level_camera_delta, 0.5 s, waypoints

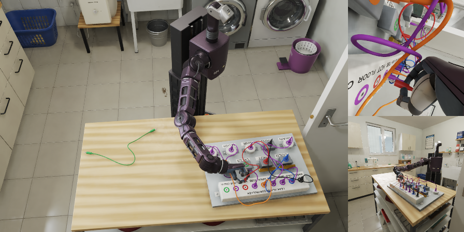R 292 1316 638, 60 43 -67, 77 -8 64, 2, tips 15 28 90, 15 47 92, 6 38 53, -9 36 47, -19 35 43. Base. Camera 1427, -2 79 61, 100 3 0

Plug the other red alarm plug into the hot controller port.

R508514487498500502499t501507497i501493496m500500500r500499501l500500500
